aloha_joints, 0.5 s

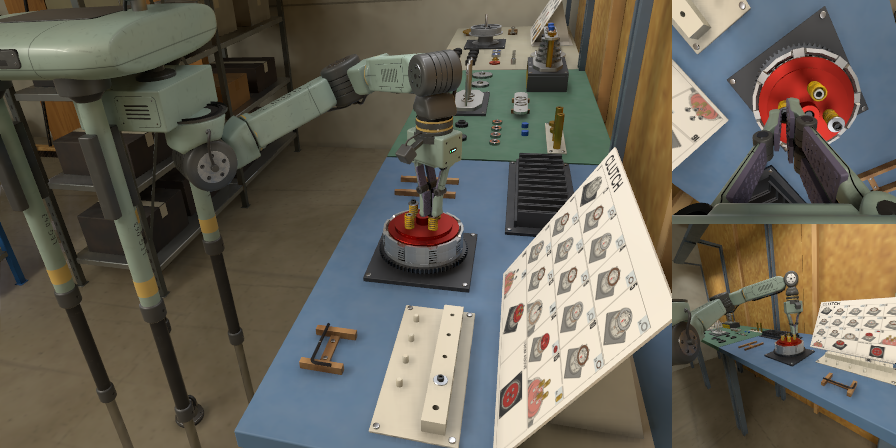R joints -49 105 75 99 72 101 69, 711 -26 134, 0 0 -100, -84 55 0, 5. Torso joints 617. Base. Camera 834 -919 605, -29 82 -49, 95 29 -8
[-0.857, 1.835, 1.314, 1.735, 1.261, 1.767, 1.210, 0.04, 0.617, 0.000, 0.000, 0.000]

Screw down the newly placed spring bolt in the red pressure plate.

[-0.856, 1.835, 1.315, 1.743, 1.261, 1.768, 2.380, 0.02, 0.617, 0.000, 0.000, 0.000]
